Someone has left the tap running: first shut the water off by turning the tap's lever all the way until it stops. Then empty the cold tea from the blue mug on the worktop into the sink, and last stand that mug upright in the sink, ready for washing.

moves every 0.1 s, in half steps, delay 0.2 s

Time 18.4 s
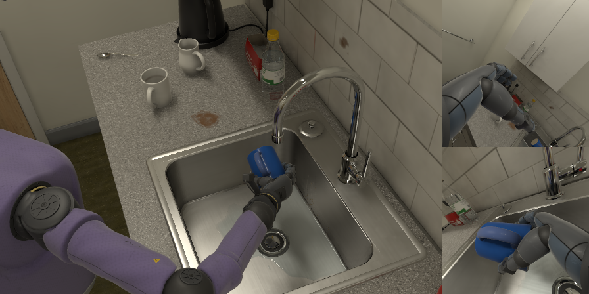C546 R513748466469544584595504532072t517496606i526584607m507584607e471706359 L369636493597521489488507401083t517511604i526408607m507408607e283667524

R500496500495496493500
R503496503488494487500
R504498505484490481500
R502502506480488476500t502522503i500475499m500486501e514472524 Le501504502
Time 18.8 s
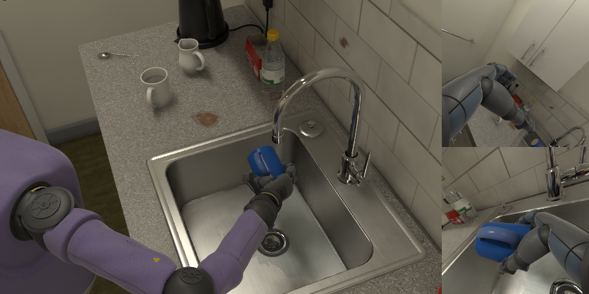C546 R514748466470549582594500535072t517496606i526584607m507584607e472704360 L369636493597521489488507401083t517511604i526408607m507408607e283667524

R505500507476486473500
R506504509469482467500
R508500510469482465500t502523502
R506500509468480463500
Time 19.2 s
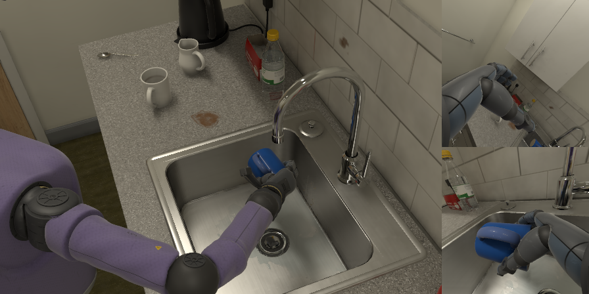C546 R515751467473569567588490546075t517494606i526585607m507585607e474700364 L369636493597521489488507401083t517511604i526408607m507408607e283667524

R504502509467480461500
R502502510467480461500
R500504511467480461500
R497506510467480461500
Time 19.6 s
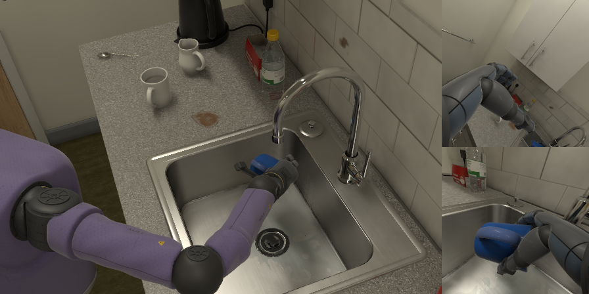C546 R517753469488589545576480562072t517495606i526583608m507583608e476701368 L369636493597521489488507401083t517511604i526408607m507408607e283667524

R495506509467480461500
R493506509468480463500
R490508508466480464500
R489510509465478462500
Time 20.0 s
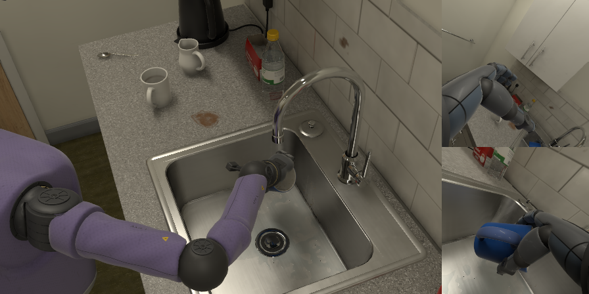C546 R518756471510597521559478577072t517495606i526583608m507583608e478703373 L369636493597521489488507401083t517511604i526408607m507408607e283667524

R486510508467478461500
R486512508468480463500
R485516506466480464500
R485520506469482465500
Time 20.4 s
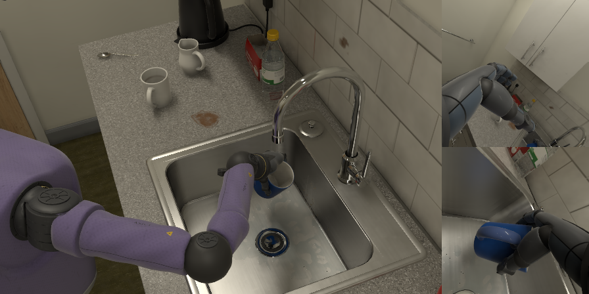C546 R516759472536593499541485590072t518495606i526583608m507583608e479706378 L369636493597521489488507401083t517511604i526408607m507408607e283667524

R484524504472484468500
R486530503477486475500t499523503m500488500
R488532503484490483500
R490530502491494489500
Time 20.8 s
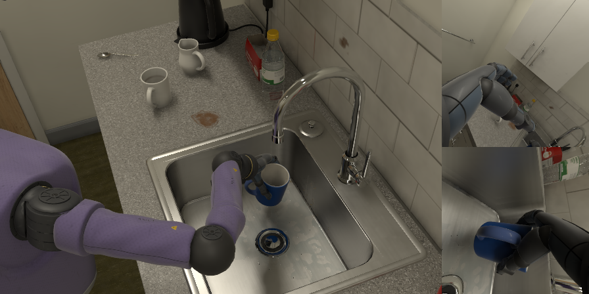C546 R514766473559579486526498597073t518494606i526583608m507583608e480709384 L369636493597521489488507401083t517511604i526408607m507408607e283667524

R493526499
R496520500t499523503i500477498
R497514499
R497510499
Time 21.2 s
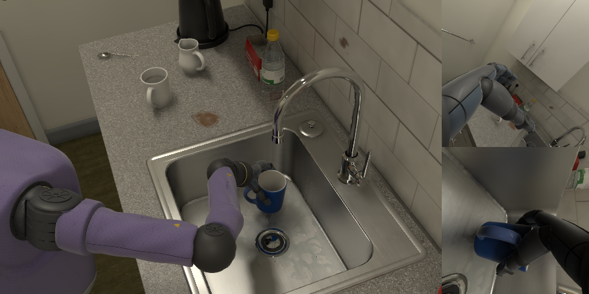C546 R514772473562577485524500597074t518494606i526583608m507583608e480712386 L369636493597521489488507401083t517511604i526408607m507408607e283667524

R497504499
R496500500
Rt498523503
R497496499
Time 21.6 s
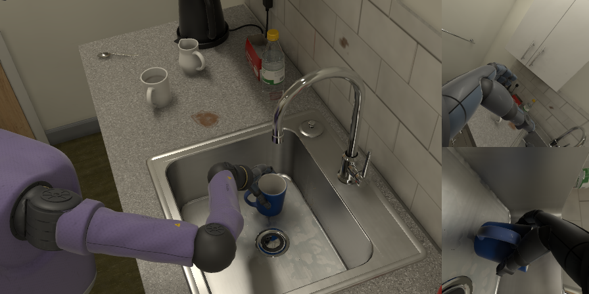C546 R514774473562577485524499597074t518494606i526583608m507583608e480713387 L369636493597521489488507401083t517511604i526408607m507408607e283667524

hold
hold
hold
hold
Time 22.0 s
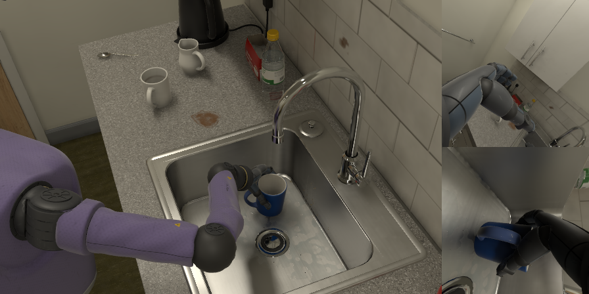C546 R514774473562577485524500597074t517493605i526583608m507583608e480713387 L369636493597521489488507401083t517511604i526408607m507408607e283667524

R496494500
hold
hold
hold
